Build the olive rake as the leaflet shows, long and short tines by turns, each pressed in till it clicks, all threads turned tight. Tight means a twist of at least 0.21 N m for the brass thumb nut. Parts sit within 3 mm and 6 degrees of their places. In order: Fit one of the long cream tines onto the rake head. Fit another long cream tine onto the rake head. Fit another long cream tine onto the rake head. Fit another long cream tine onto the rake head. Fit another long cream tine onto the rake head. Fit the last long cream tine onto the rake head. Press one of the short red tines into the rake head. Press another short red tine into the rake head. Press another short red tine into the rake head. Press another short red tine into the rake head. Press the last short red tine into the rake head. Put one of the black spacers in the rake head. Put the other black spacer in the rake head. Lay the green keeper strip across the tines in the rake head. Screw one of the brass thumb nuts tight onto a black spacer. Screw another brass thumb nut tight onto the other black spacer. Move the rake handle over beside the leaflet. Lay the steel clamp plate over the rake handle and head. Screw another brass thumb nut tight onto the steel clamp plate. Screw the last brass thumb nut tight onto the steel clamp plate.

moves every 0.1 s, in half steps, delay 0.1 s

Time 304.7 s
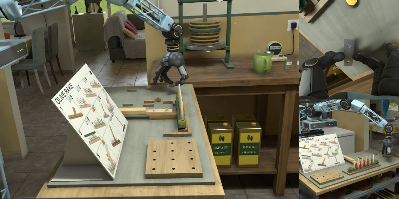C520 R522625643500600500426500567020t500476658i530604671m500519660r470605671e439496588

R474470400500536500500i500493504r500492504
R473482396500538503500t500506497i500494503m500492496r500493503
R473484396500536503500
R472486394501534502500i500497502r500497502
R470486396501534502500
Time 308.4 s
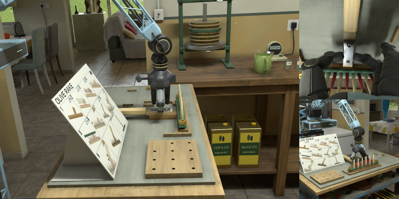C520 R503630569497600501503499600028t500472658i530606671m500524660r470606671e432473550

Ri500516489r500515489
Ri500513490r500512491
Ri500510492r500510492
Rr500506495
Ri500503498
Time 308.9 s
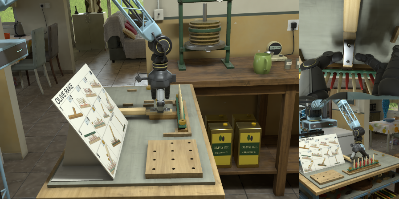C520 R503630569497600501503499600033t500471658i530623658m500527660r470623659e432473550

Rr500503497
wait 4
R500496500
R500490500
R500484500
R499476498
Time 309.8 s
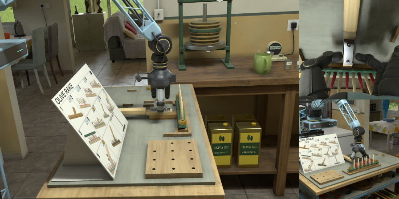C520 R503629569497600501503499600033t500471658i530625657m500527660r470622660e431472550

R499468498
R500458500
R498458501
R498466501
R501478502
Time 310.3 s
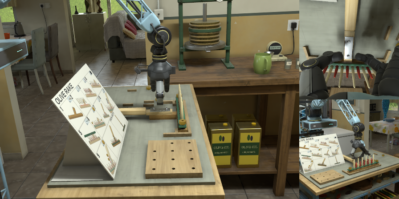C520 R503620569497600501503499600033t500471658i530625657m500527660r470622660e427466550

R501490502
hold
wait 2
Rt500493507m500508506
Rt500476517m500527517
Rt500453520m500549519
